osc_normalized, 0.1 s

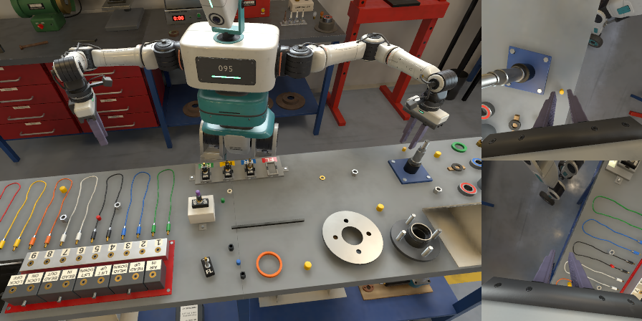R 359 -403 142, 0 0 -100, 88 48 0, 34. L 136 679 43, 0 -1 -100, -80 -61 1, 29. Base. Camera 1007 204 797, -67 -13 -73, -16 99 -3

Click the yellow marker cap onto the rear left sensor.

[0.000, 0.000, 0.000, 0.000, 0.000, 0.000, 0.47, 0.001, 0.000, -0.005, 0.000, 0.000, 0.000, 0.55, 0.000, 0.000, 0.000]
